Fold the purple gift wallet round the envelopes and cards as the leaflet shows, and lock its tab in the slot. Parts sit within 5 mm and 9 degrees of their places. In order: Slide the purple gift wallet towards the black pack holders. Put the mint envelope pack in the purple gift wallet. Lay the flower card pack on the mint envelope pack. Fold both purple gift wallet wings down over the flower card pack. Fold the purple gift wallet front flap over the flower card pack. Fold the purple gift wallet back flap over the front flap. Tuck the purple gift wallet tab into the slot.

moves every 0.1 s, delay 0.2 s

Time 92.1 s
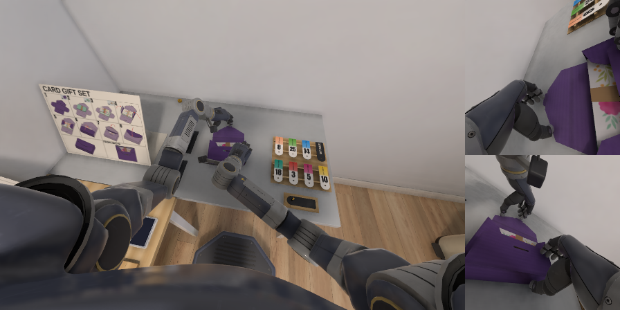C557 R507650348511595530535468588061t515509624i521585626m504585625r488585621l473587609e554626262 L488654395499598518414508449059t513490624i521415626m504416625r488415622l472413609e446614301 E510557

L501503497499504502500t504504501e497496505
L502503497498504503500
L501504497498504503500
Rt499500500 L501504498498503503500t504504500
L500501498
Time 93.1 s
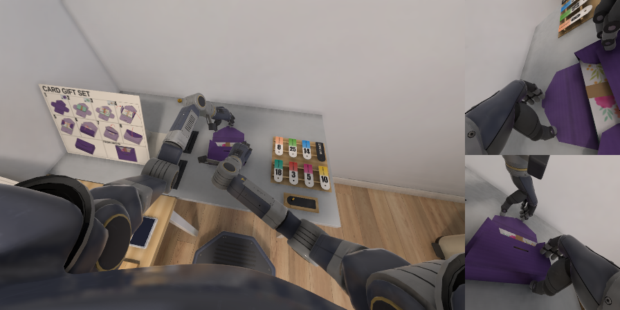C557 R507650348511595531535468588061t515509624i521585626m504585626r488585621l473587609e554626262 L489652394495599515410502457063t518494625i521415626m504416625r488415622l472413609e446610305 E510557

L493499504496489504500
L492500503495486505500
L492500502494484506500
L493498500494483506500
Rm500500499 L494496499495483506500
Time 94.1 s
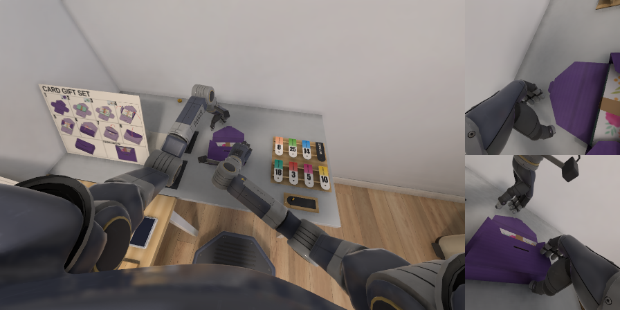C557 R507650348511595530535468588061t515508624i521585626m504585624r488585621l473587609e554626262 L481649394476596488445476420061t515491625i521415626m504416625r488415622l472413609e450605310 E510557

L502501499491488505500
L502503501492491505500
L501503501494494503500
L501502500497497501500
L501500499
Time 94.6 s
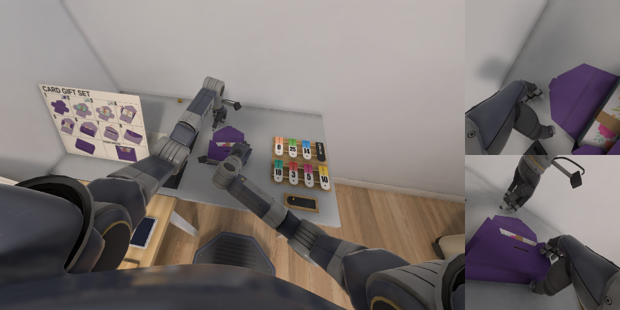C557 R507650348511595530535468588061t515509624i521585626m504585625r488585621l473587609e554626262 L482650393471590468468459415061t515491625i521415626m504416625r488415622l472413609e456596317 E510557

hold
Rm501499501
L500499499501501500500
L500498500504504499500
L500498500506507497500
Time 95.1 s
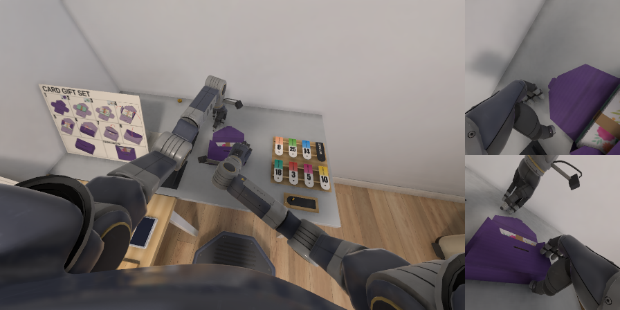C557 R507650348511595530535468588061t515509624i521585626m504585625r488585621l473587609e554626262 L482650393471590466469458415061t515491625i521415626m504416625r488415622l472413609e457596317 E510557

L501498500508510496500
L501497501509511496500
Rm500499501 L500499501508509496500
L500503502507508496500
L501505502508508494500
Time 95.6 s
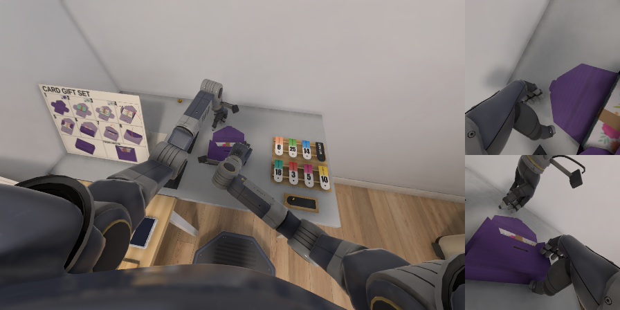C557 R507650348511595531535468588061t515509624i521585626m504585625r488585621l473587609e554626262 L482649394472595483454472416061t515491625i521415626m504416625r488415622l472413609e451604311 E510557

L502506502509509492500
L504505501510510492500
L505502500511510492500
Rm500499500 L506499499510510492500
L505498499508508493500
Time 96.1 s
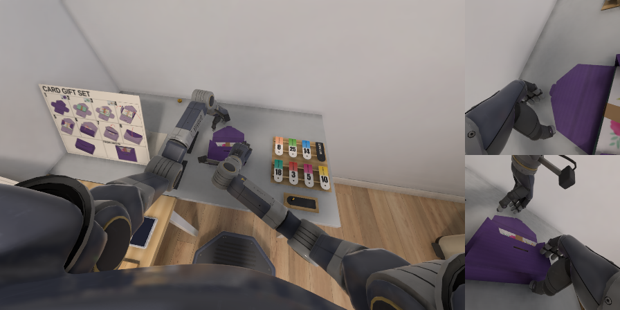C557 R507650348511595531535468588061t515509624i521585626m504585626r488585621l473587609e554626262 L484652396484599504437492423061t515491625i521415626m504416625r488415622l472413609e447612303 E510557

L505499499506506495500
L504501499503504498500
L503504499499502502500
L502507500496500504500
L502509501495500505500
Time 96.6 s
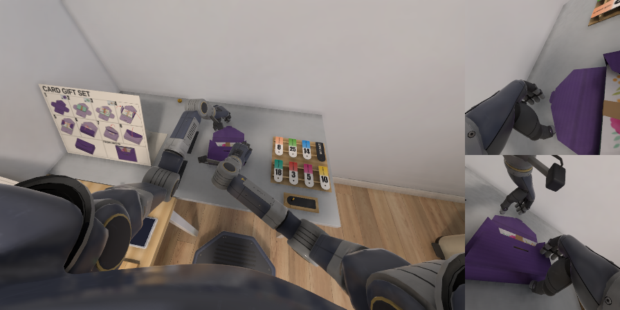C557 R507650348511595530535468588061t515509624i521585626m504585625r488585621l473587609e555626262 L487652397493599516428506431061t515491625i521415626m504416625r488415622l472413609e446614300 E510557

L502509500496501504500
Rm500500499 L502505498498505502500
L502504495499508501500i500499500
L502504495499509501500i501499500
Rm500499501 L502504495499508501500
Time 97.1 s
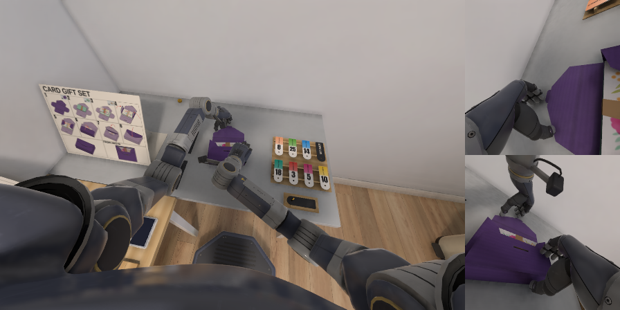C557 R507650348511595530535468588061t515509624i521585626m504585625r488585621l473587609e554626262 L487655397488599511425498434060t515491625i520416626m504416625r488415622l472413609e447612304 E510557

L502504495499507501500i502499500
L501504496499505501500
Rm500498501
Li503500500
hold
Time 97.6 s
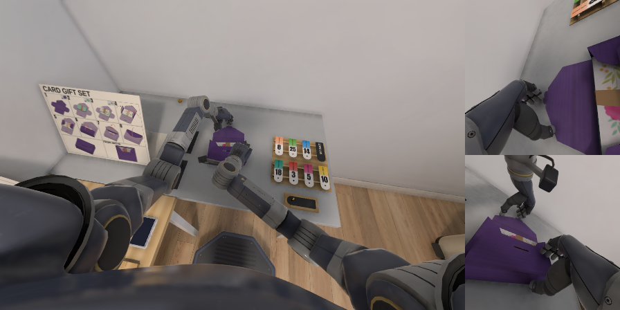C557 R507650348511595530535468588061t515509624i521585626m504585625r488585621l473587609e555626262 L488655396489599513418498443061t515491625i520415625m504416625r488415622l472413609e447611305 E510557

hold
hold
L502503494i503501501
L503504493499501500500
L502504493i504502501
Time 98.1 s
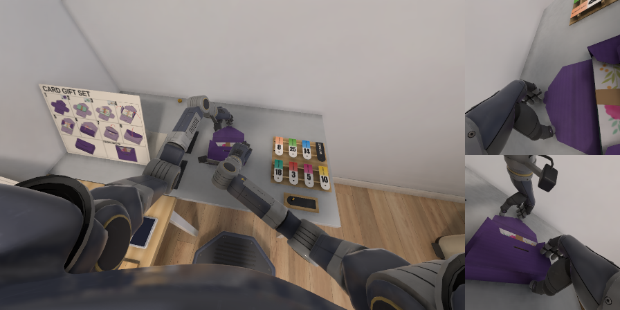C557 R507650348511595530535468588061t515509624i521585626m504585625r488585621l473587609e555626262 L488655396489599513418498443061t515491625i520414625m504416625r488415622l472413609e447611304 E510557

L502504494i504502500
hold
Li504503500
Rm501500501 Li504504500
Rt501502500
L502503495499502499500i504505500
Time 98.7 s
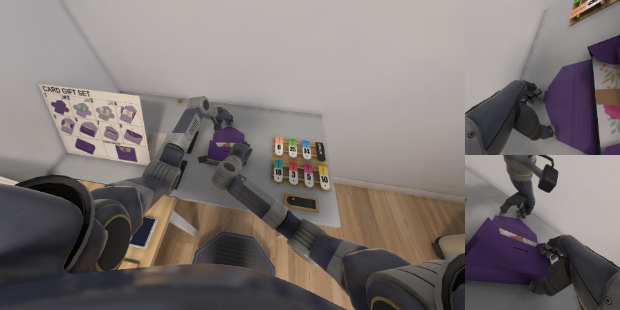C557 R507650348511595530535468588061t515508624i521585626m503584625r488585621l473587609e555626262 L488655396489599513418499442061t515491625i521413625m504416625r488415622l472413609e447612304 E510557

Lt500500499
Rt501503500 L501502494500502498500
Rm501501500 L501502494501502497500i504506500
Rt501504500 L501501494501502497500
L501501494501502497500i503507500
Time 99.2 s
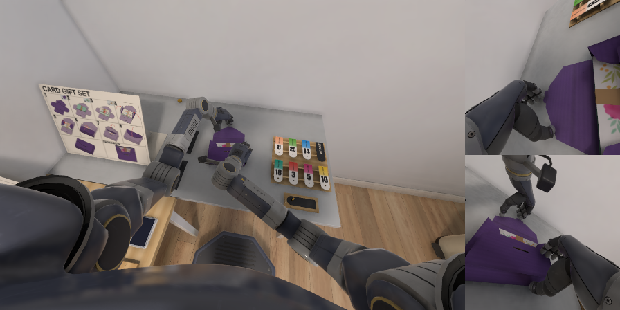C557 R507650348511595530535468588062t515507624i521585626m504584625r488585621l473587609e554626262 L488655395492599515418502443062t515491624i521413625m504416625r488415622l472413609e446613302 E510557

L501502495501502498500
Rt502505501 L501502495500502499500t500500501i502507500
Rt502506501m500501501 Li502507500
Li502508500
hold
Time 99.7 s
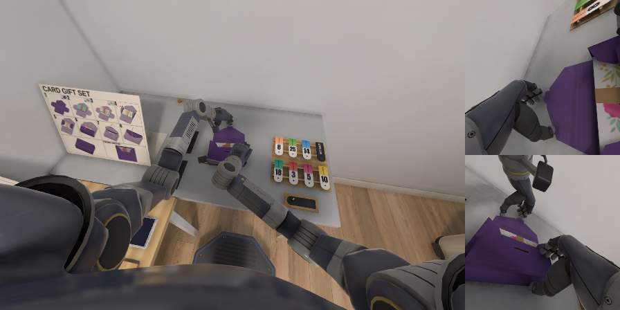C557 R507650347510595530535468588063t514507625i521585626m504585625r488585621l473587609e554626262 L488654395495598518418506444061t515491624i522414625m504416625r488415622l472413609e446614301 E510557

Rt503507500 Lt499500500
L501503496499502500500i501508500
L500503495499502499500
L500503494500502498500
Rt503507499 L500503493
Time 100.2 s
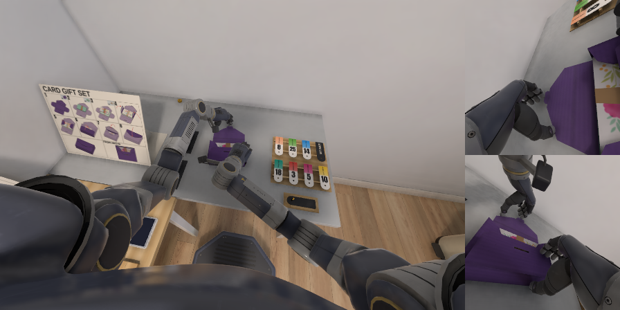C557 R507650347510595530535468588062t514508625i521585626m504585625r488585621l473587609e554626262 L488654395497598518417508444061t514491625i522415625m504416625r488415622l472413609e445614301 E510557

L500503493499502499500t501500500i501508500
Rt503508499 L500504494499503500500
Rm500499500 L500504494499503501500
L500505494498503502500
Rt504508500 L500507495497502503500
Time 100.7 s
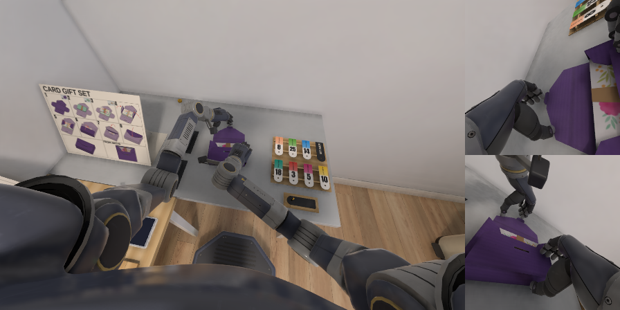C557 R507651348511595530535468588062t514508624i521585626m504586625r488585621l473587609e555626262 L488653394500598520416511447060t515491625i521416625m504416625r488415622l472413609e445615299 E510557

L500507497497502504500
L500505498498502504500i500501500
Rt503506501m499497500 L500504497498502504500i500498500
Rm499496500 L500504497498502503500i499497500
Li499496500
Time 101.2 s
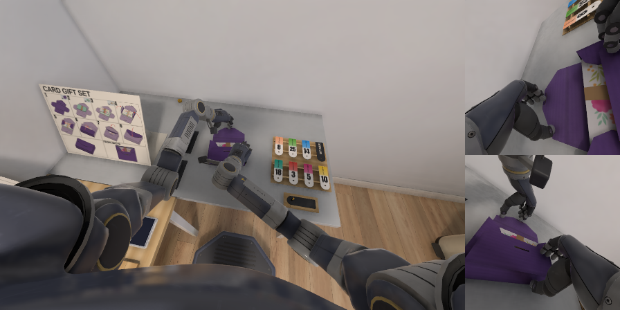C557 R507651348510595530535468588061t515510624i521585626m505587625r488585621l473587609e554626262 L488655392495599516414503450056t515490624i522422625m504416625r488415622l472413609e445614301 E510557

Rt503505500 L500502499t500502500i499495500
Rm500495500 L500496499i500494500
L500490499t501502500i500494500
L500489500499498501500
Rt501504500m500494500 L499492501499497501500t500499500
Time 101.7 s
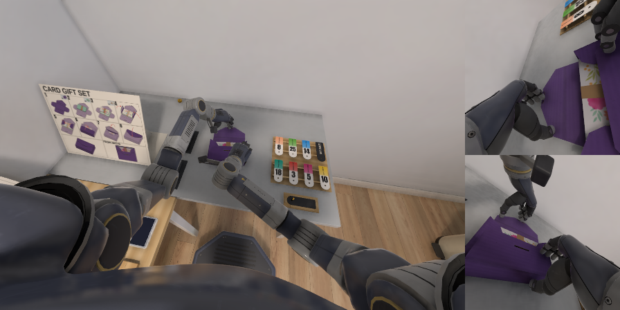C557 R507651348510595530535468588060t517510625i521585626m504587625r488585621l473587609e555626262 L488653392494599515413502451061t515492624i521416625m504416625r488415622l472413609e445613301 E510557

Rt500503500 L497496502498494502500t500499500i500501500
L494499503496491504500i500501500
L492500503495488505500e499494507
Rt500503500m500493499 L492499502495486506500
Rt499502500 L492499501494485506500
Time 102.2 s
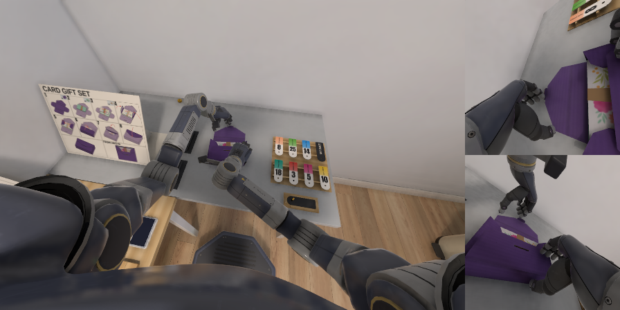C557 R507650348510595530535468588060t516510625i521585626m504586626r488585621l473587609e554626262 L485651393487599508421494439061t515491624i521415625m504416625r488415622l472413609e445611304 E510557

L494498500494485506500
L495496498494485506500
Rt499502500 L497495496494485506500
L498493496494485506500
Rt499501500 L500493496493485506500
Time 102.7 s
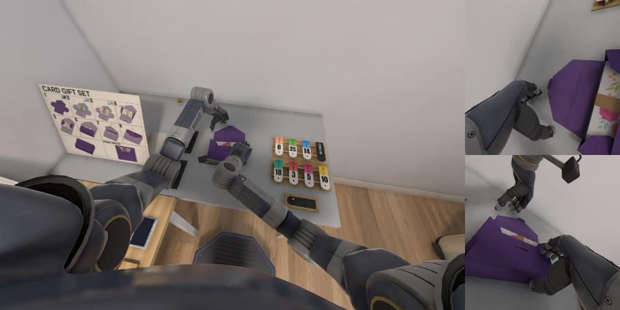C557 R507650348510595530535468588060t516510625i521585626m504585625r488585621l473587609e554626262 L481650392476597491443478421060t515491624i521415625m504416625r488415622l472413609e448607308 E510557

Rt499501500 L501497498492487506500
L502502499491489506500
Rt499501500 L502503501492491504500
Rm500495500 L501503501494493503500
Rt499501500 L501502500
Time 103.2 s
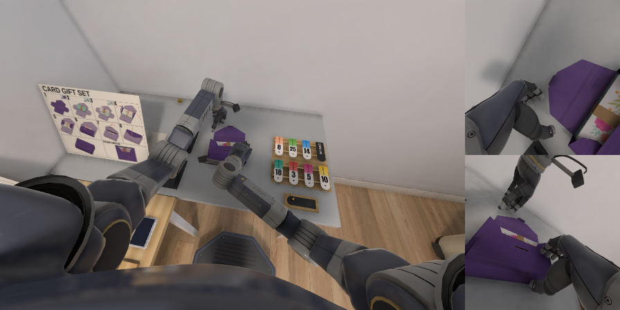C557 R507650348510595530535468588060t515509625i521585626m504584625r488585621l473587609e554626262 L481649391471591470466461414060t515491624i521415625m504416625r488415622l472413609e454599315 E510557

hold
L500499499500500500500
hold
hold
Rm500496500 L503501500500501500500
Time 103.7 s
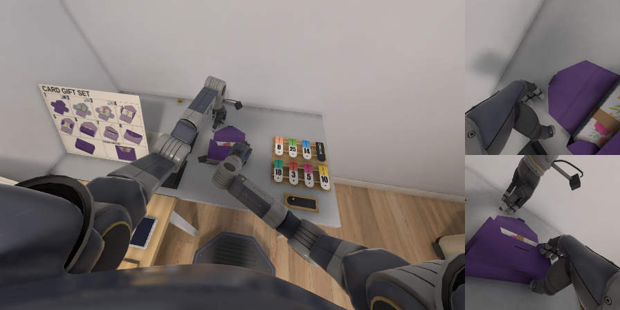C557 R507650348510595530535468588060t515509625i521585626m504584625r488585621l473587609e554626262 L481650391471589466470458415060t515491624i521415625m504416625r488415622l472413609e456597316 E510557

L504504501500502500500
L505504502500503500500
Rt500500499 L504504502
L503502499
L502501494500501500500i500497500
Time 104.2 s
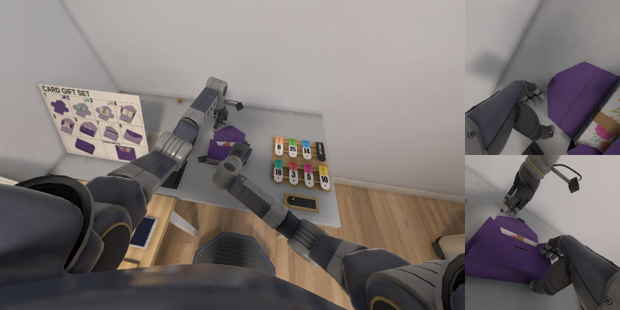C557 R507650348510595530535468588060t515509624i521585626m504584625r488585621l473587609e554626262 L483651393470589467467458416059t515491624i521418625m504416625r488415622l472413609e457595318 E510557

L502501492
Rt500500501m500497500 L502501492i500497501
L501502493i500497501
L501502493
L501500493i502498500
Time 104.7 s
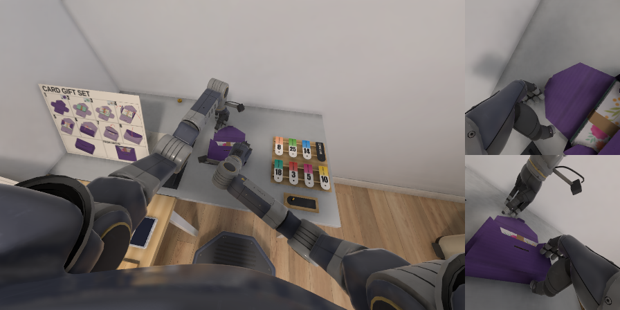C557 R507650348510595531535468588060t515509624i521585626m504584625r488585621l473587609e554626262 L484651391470590468466459416060t515491624i520415626m504416625r488415622l472413609e457598316 E510557

L501499495
L501497497i503501500
L501494497i503502500
Rm500498501 L501492497i502504500
Rt501501500 L501491496i502505500
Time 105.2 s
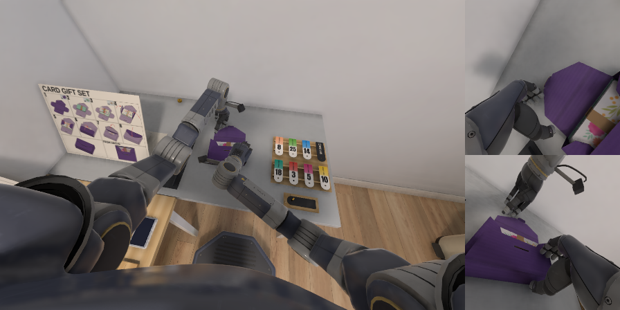C557 R507650348511595530535468588060t515508625i521585626m504583625r488585621l473587609e554626262 L484650390470590468466458416063t515491624i520411625m504416625r488415622l472413609e456598315 E510557

Rm501499501 L501489495i502506500
L500487493i502507500
Rt501501499 L500486491
Rm501500500 L501487489i502508500
L501487487i502508500
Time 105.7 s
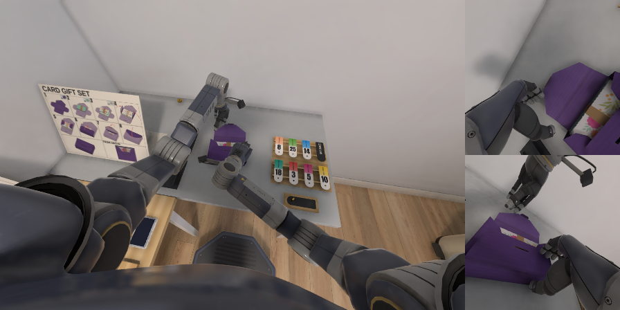C557 R507650348511595530535468588061t515508624i521585626m504583626r488585621l473587609e554626262 L484643388470590468467459415062t515491624i521412625m504416625r488415622l472413609e455599315 E510557

Rt501502500 L500487485i502509500
Rm501500500 L500490487
L500494493
Rt501502501m501501501 L499499503
L498502512i500500501
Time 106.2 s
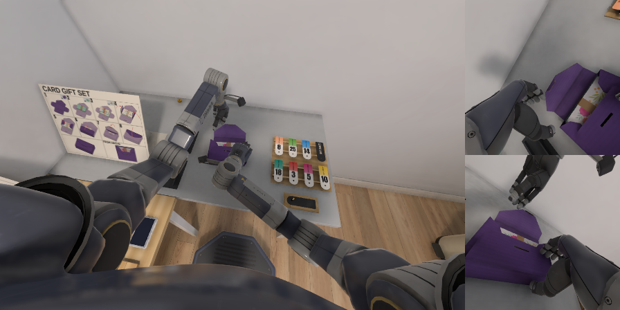C557 R507650348511595530535468588061t515508624i521585626m504584625r488585621l473587609e554626262 L484637383470590468466458416058t515491624i522420625m504416625r488415622l472413609e453601314 E510557

Rm500500501 L498504515500500499500i499496500
L498507515500500499500i498495500
L497514512498502497500
L496519510497503495500
L496522509497503494500
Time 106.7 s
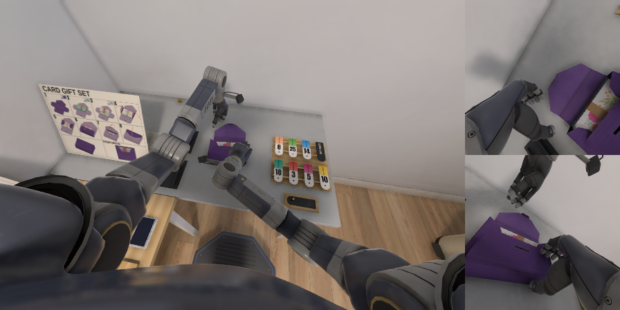C557 R507650348511595530535468588060t515509625i521585626m504585625r488585621l473587609e554626262 L483642391471589466464457417060t515491624i521416625m504416625r488415622l472413609e455595318 E510557

L496521508497503495500
L498512504
hold
L500500499501500499500
hold
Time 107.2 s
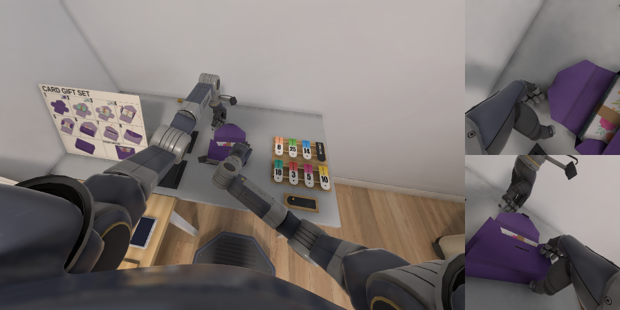C557 R507650348511595530535468588061t515509625i521585626m504585626r488585621l473587609e554626262 L481650394476590463458456421060t515491624i521416625m504416625r488415622l472413609e457591320 E510557

hold
L499499492
Rm499500500 L498499484
L498499482
L499497483
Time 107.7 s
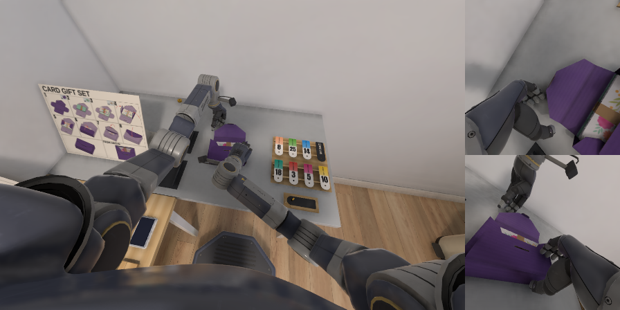C557 R507650348510595530535468588060t515509625i521585626m504585626r488585621l473587609e554626262 L481650391477590463458457420060t515491624i521416625m504416625r488415622l472413609e454596317 E510557

L500495483
Rt501501500 L499494484499500500500
L498495484498501499500e492507494
Rt501501500 L498496484498502499500
Rt501501499m501499500 L499494487499503498500
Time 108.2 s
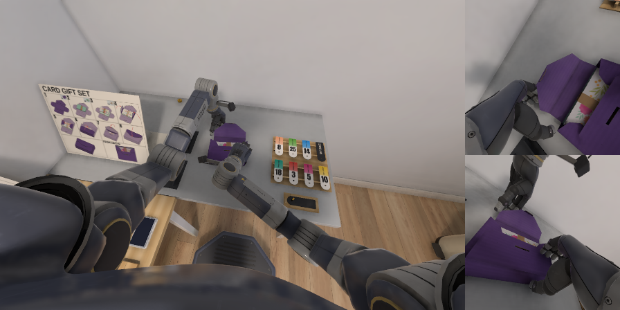C557 R507650348510595530535468588061t515509625i521585626m504585625r488585621l473587609e554626262 L480648382477590463457456421060t515491624i521415625m504416625r488415622l472413609e450604311 E510557

L499492488500503499500
L498490489501504499500
Rt501501500 L499490490502505498500i501501500
L498492492504507496500i501502500
L497496494507510495500
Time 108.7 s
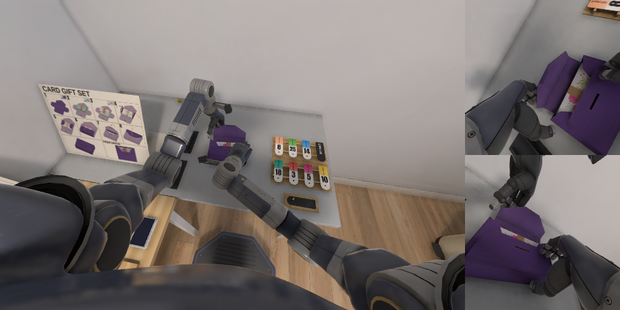C557 R507650348511595530535468588061t515509624i521585626m504585625r488585621l473587609e554626262 L479644376478591466450459423061t515491624i521414625m504416625r488415622l472413609e447608307 E510557

L496498494509512493500
L495498493509513492500
L495498495510513491500
Rt501501501 L496498496510512490500i500502501
Rm499499501 L496499496510511490500
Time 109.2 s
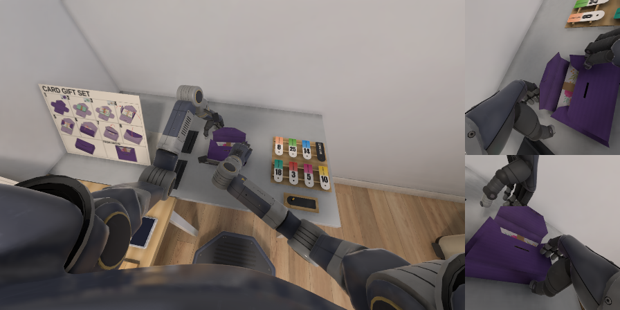C557 R507651348511595530535468588061t515509624i521585626m504585625r488585621l473587609e554626262 L477642374485598486430480432061t515491624i521415625m504416625r488415622l472413609e443615298 E510557

L496499496511511490500i500502500
L496499496511511489500i500502500
Rt500501500 L496500495510509488500
Rm500499500 L496501493509507487500
L497501492508506486500
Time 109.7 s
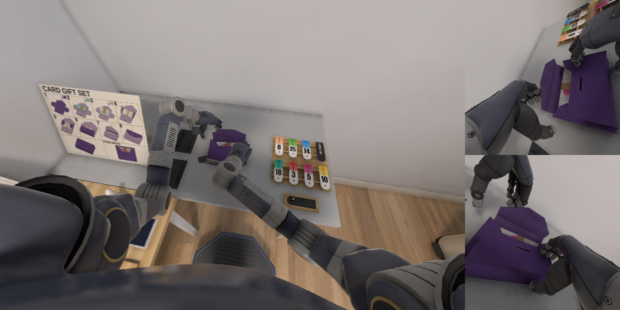C557 R507650348510595530535468588061t515509625i521585626m504585626r488585621l473587609e555626262 L476642373505600508416509446060t515491624i521416626m504416625r488415622l472413609e440621288 E510557

L498501493506505488500i500501499
L498501494504504490500
L498503493502504490500
L499505490499505490500
L499506490498504491500
